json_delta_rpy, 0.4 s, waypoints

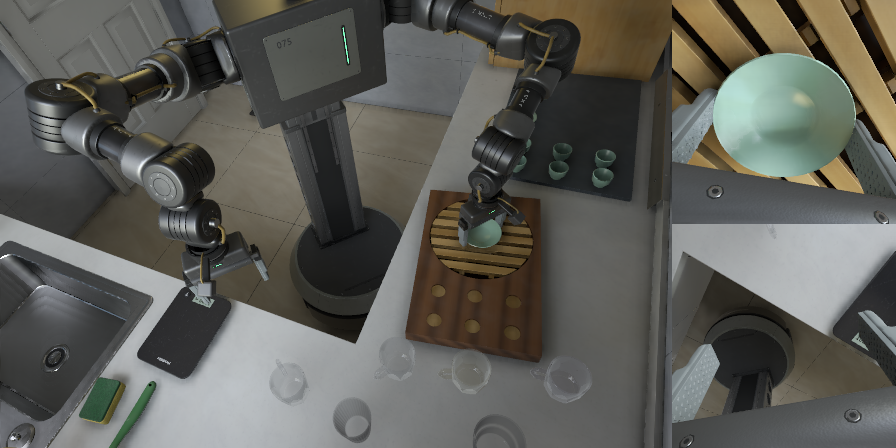R 549 -343 297, 0 0 -100, 0 -100 0, 110. L 514 243 61, 0 0 -100, 8 -100 0, 97. Base. Camera 1067 -204 1010, -62 10 -78, 35 92 -16

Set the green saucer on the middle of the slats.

{"right": {"position": {"x": 0.0, "y": -0.2, "z": -0.2}}, "left": {"position": {"x": -0.2, "y": -0.6, "z": -4.1}, "rotation": {"roll": 0.0, "pitch": -0.1, "yaw": 0.0}, "grip": 0.86}}
